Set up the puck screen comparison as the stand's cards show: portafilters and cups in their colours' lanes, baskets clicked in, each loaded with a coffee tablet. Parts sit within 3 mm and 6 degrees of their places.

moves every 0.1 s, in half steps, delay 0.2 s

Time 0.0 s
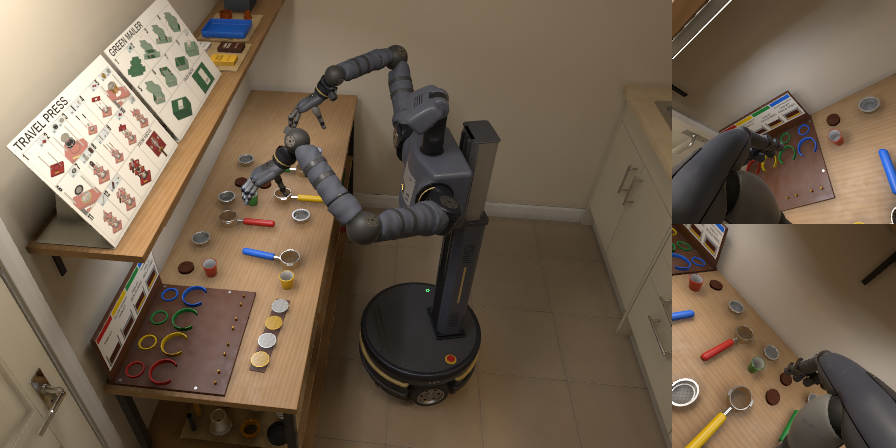C542 R472776696500600500401500487096t515488623i521606624m504606625r487607622l472604602e556734754 L445762578500600500599500513096t515512623i521394624m504394625r487393622l472396602e517753528

hold
R500494500 L500494500
R500482500e500482500 L500482500e500482500
R500466500e500464500 L500466500e500466500
R502454499e500456500 L502454499e500456500
R502446499e501454497 L502446499e500452504
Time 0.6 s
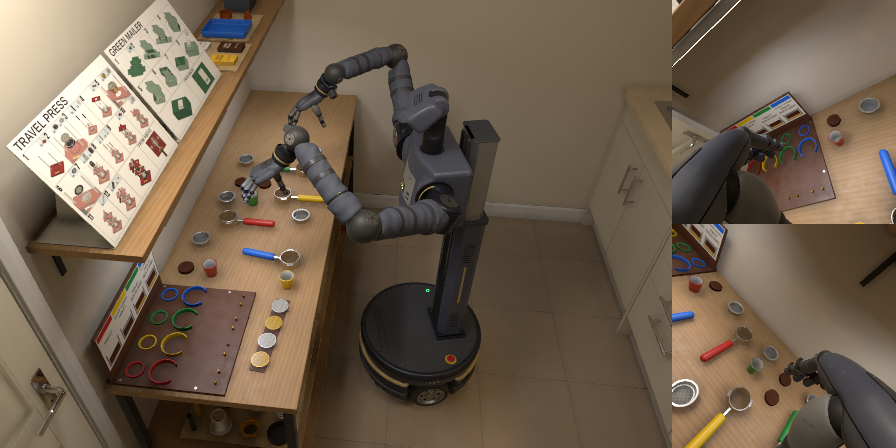C542 R472770696500600500401500487096t515488623i521606624m504606625r487607622l472604602e556730753 L444757578500600500599500513096t515512623i521394624m504394625r487393622l472396602e517749529

R500452500e501456497 L500450500e499454503
R500458500e500460500 L500458500e500458500
R500462500e498462501 L500464500e499462498
R500460500e500460500 L500460500e500460500
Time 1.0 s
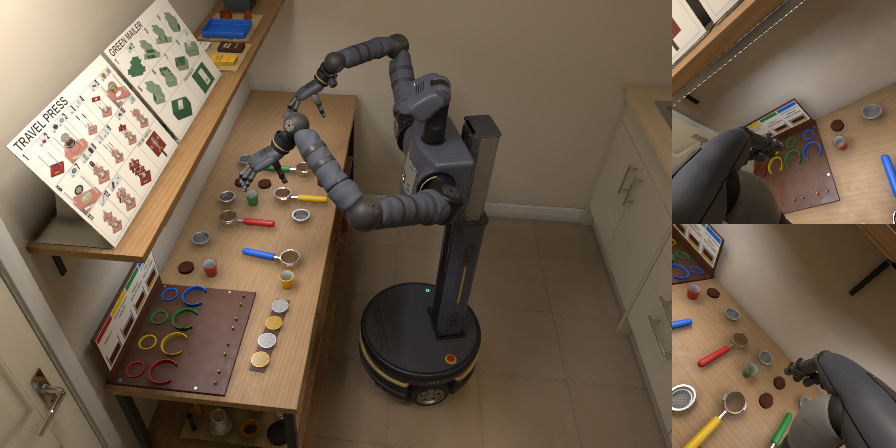C542 R472761696500600500401500487096t515488623i521606624m504606625r487607622l472604602e556720753 L445748578500600500599500513096t515512623i521394624m504394625r487393622l472396602e517739529

R500462500e500460500 L500462500e499462498
R500472500e499464503 L500472500e500466496
Re499480503 L500488500e500482496
R500498500
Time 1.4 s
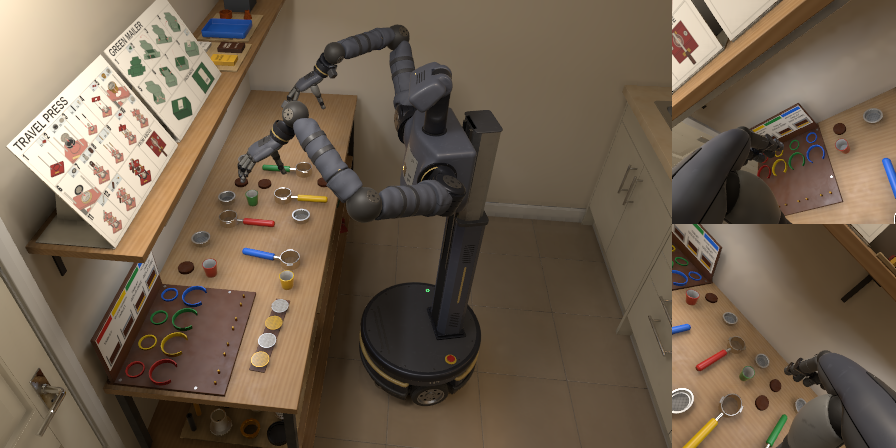C542 R472753696500600500401500487096t515488623i521606624m504606625r487607622l472604602e556712753 L445740578500600500599500513096t515512623i521394624m504394625r487393622l472396602e517731529

R500500500
hold
hold
hold
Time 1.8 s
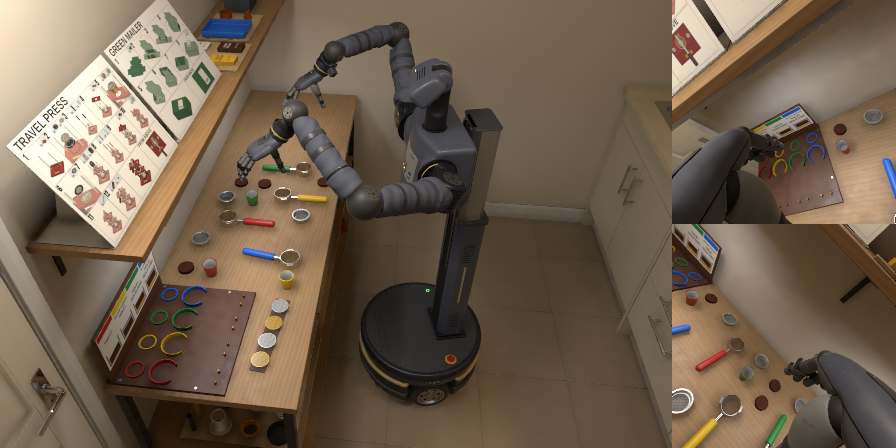C542 R472753696500600500401500487096t515488623i521606624m504606625r487607622l472604602e556711754 L444740578500600500599500513096t515512623i521394624m504394625r487393622l472396602e517731529

Rr500499500
Ri501500500m501500500r500480501l501492504
Ri502500500m502500500r501448487l503463506
Rr502437457l507439486
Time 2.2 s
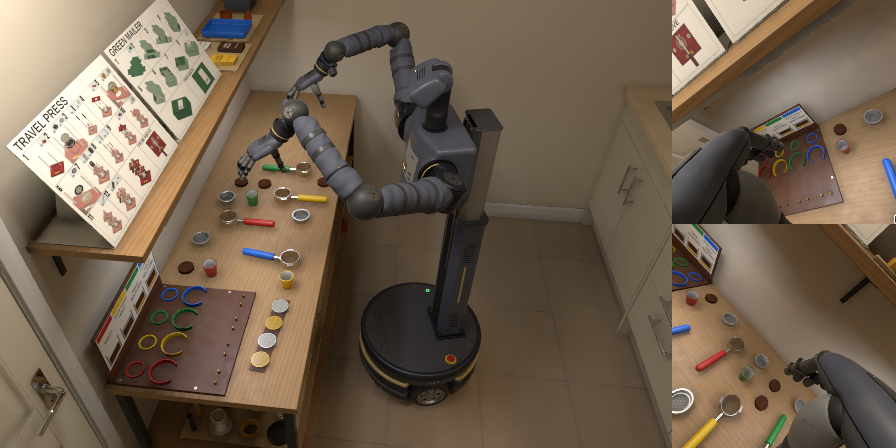C542 R472753696500600500401500487096t515488623i521606624m504606625r487602622l472603603e556711754 L445740578500600500599500513096t515512623i521394624m504394625r487393622l472396602e517730529

Ri502500500r502458447l506446460
Rr502485460l505473455
Rr501499487l501496473
Rr500500498l500500491
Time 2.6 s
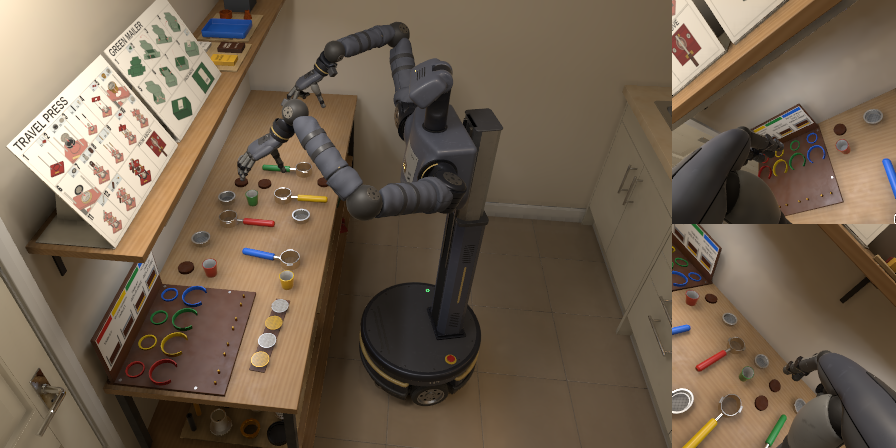C542 R472753696500600500401500487096t515488623i524605624m506606625r490540570l479538567e556711754 L445740578500600500599500513096t515512623i521394624m504394625r487393622l472396602e517730529

Rr500500498
R499500503r500500498l500500498
R497502510501502502500r500500498
R492504518501504502500r500500498l500500498
R489506528501506504500l500500498e508504505
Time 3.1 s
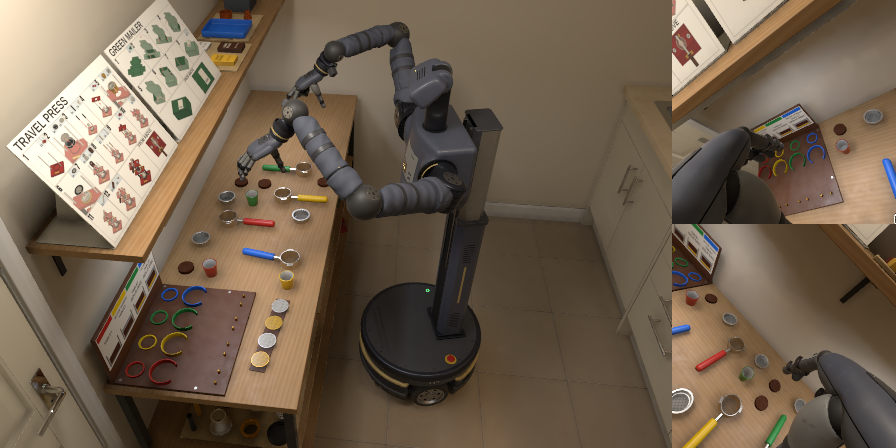C542 R472753697500600500401500488096t515488623i524605624m506606625r490540568l479539562e556712754 L445740578500600500599500513096t515512623i521394624m504394625r487393622l472396602e517730529

R485510540502506506500e514506508
R484514549503508507500e514512509
R483516556505510507500e515516511
R482520565505510507500e518518513
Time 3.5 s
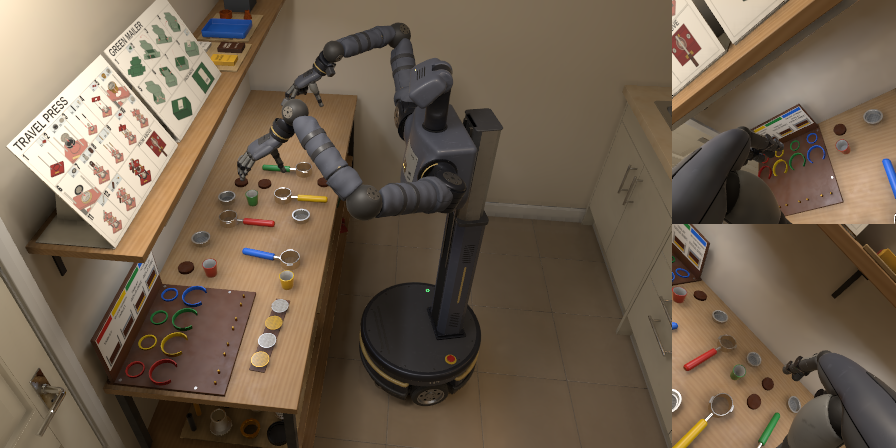C542 R469755704497600501400497492096t515488623i524605624m506606625r490540566l478539560e559714756 L445740578500600500599500513096t515512623i521394624m504394625r487393622l472396602e517730528

R480526572505510507500e518522514
R483532577507512506500e518526514
R486540580509512507500e518528514
R488546582509510507500e519530516
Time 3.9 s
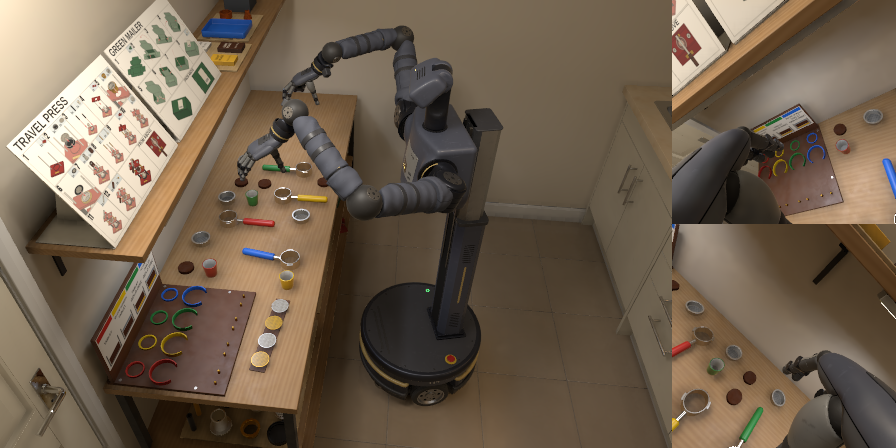C542 R464761721492599506400491501096t515488623i524605624m506606625r490540566l478539560e562719759 L445740578500600500599500513096t515512623i521394624m504394625r487393622l472396602e517730528

R491550583510508505500e517532517
R494558579510508505500e515536516
R497566576511506502500e515538516
R499570571513504501500e509538514
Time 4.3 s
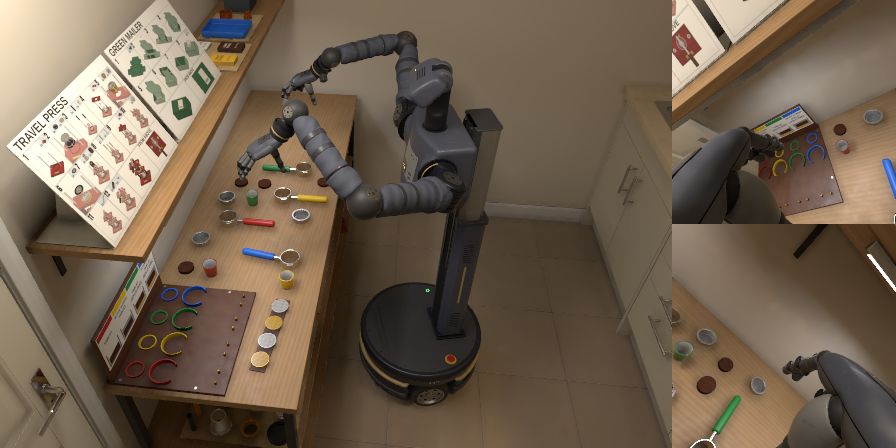C542 R462772739488598513401487507096t515488623i524605624m506606625r490540566l478539560e566726762 L445740578500600500599500513096t515512623i521394624m504394625r487393622l472396602e517730528

R501574564513502499500e508540514
R504580554513498499500e505542513
R505582545514496497500e502542512
R507584536514494497500e502540510
